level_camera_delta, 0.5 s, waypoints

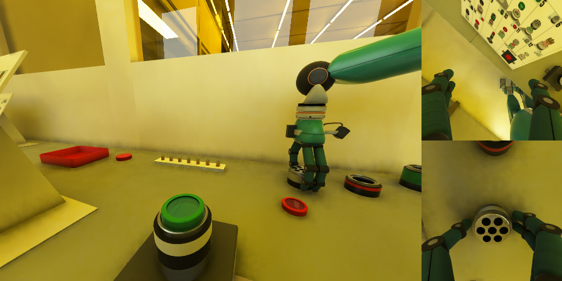R 234 171 336, 1 100 0, -15 0 -99, 71, tips 0 -45 145, 12 43 147, -12 44 147. L -404 -115 8, -10 97 22, 92 0 40, 126, tips 0 75 145, 12 -74 147, -12 -74 147. Base. Camera 193, 0 22 98, 100 0 0

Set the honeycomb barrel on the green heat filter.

R500501500500501500466t500526496i500479497m500478498 L499500500500500499500 B500500500
